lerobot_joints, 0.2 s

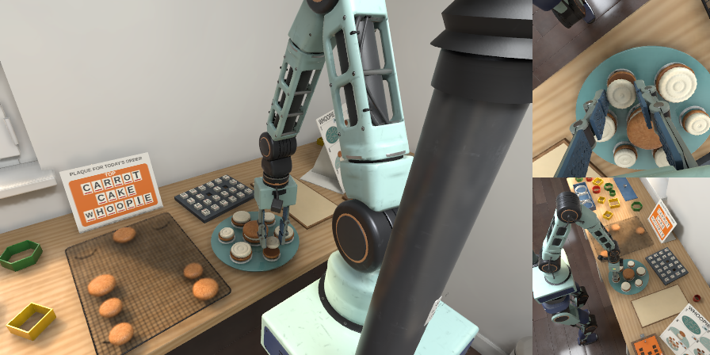R joints 13 22 3 137 -4 20 14, 349 -57 75, 1 0 -100, 35 94 0, 40. Torso joints 425. Base. Camera -157 360 647, 69 -53 -50, -59 -80 3
{"j1.pos": 12.9, "j2.pos": 22.2, "j3.pos": 3.2, "j4.pos": 137.3, "j5.pos": -3.8, "j6.pos": 20.3, "j7.pos": 14.0, "grip.pos": 29, "t1.pos": 425.2, "forward.pos": 0.0, "left.pos": 0.0, "turn_left.pos": 0.0}

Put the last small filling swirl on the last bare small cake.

{"j1.pos": 12.3, "j2.pos": 25.9, "j3.pos": 2.5, "j4.pos": 137.4, "j5.pos": -4.3, "j6.pos": 16.3, "j7.pos": 14.5, "grip.pos": 28, "t1.pos": 425.3, "forward.pos": 0.0, "left.pos": -0.1, "turn_left.pos": 0.0}
